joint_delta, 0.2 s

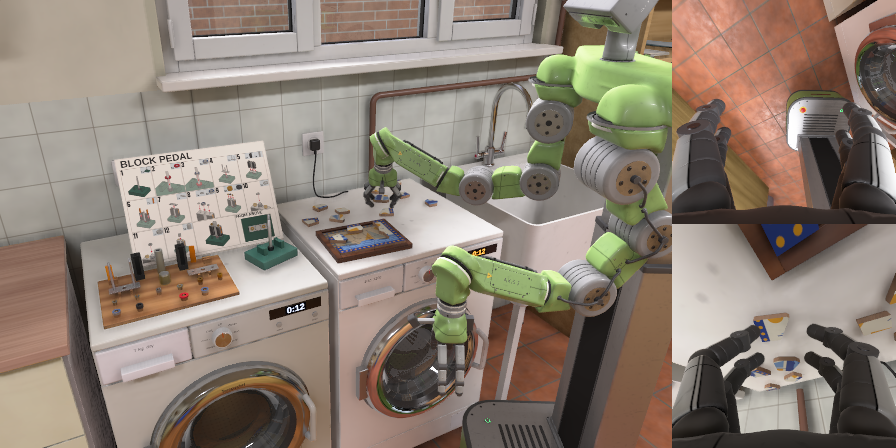R joints 21 0 63 52 108 134 104, 506 -459 907, -1 -39 -92, 100 -4 1, 51, tips 19 -34 147, 18 34 146, -18 33 146, -18 -33 147. L joints 11 -36 62 85 57 -144 136, 380 257 811, 0 0 -100, 0 -100 0, 126, tips 18 74 147, 18 -74 147, -18 -74 147, -18 74 147. Torso joints 673. Base. Camera 567 1179 1603, 5 -90 -43, -100 -5 -1

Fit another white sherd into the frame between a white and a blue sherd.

R536491488514502487508499t500500500i500500500m500500500r500500500 L500500500500499500500500 B500500500
